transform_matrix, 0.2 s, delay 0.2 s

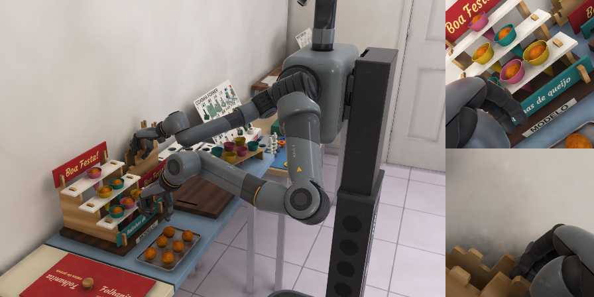R 696 72 124, 34 1 -94, 94 3 34, 19, tips 17 29 124, 25 65 124, 6 65 124, -14 65 121. L 410 378 112, -1 0 -100, -100 -3 1, 46, tips 16 -15 124, 26 -78 125, 6 -78 124, -13 -40 67. Base. Camera -256 1287 837, 40 -81 -42, -90 -44 -1
right matrix: -0.037 0.940 0.338 0.696 0.999 0.034 0.015 0.072 0.002 0.339 -0.941 0.124; gripper: 0.019; thumb: 0.017 0.029 0.124; index: 0.025 0.065 0.124; middle: 0.006 0.065 0.124; ring: -0.014 0.065 0.121
left matrix: 0.027 -1.000 -0.006 0.410 -1.000 -0.027 -0.001 0.378 0.001 0.006 -1.000 0.112; gripper: 0.046; thumb: 0.016 -0.015 0.124; index: 0.026 -0.078 0.125; middle: 0.006 -0.078 0.124; ring: -0.013 -0.040 0.067
base: 0.000 0.000 0.000

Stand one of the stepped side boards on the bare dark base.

right matrix: -0.038 0.940 0.339 0.692 0.999 0.034 0.016 0.072 0.003 0.340 -0.940 0.120; gripper: 0.010; thumb: 0.017 0.037 0.122; index: 0.025 0.061 0.124; middle: 0.006 0.062 0.124; ring: -0.014 0.061 0.121
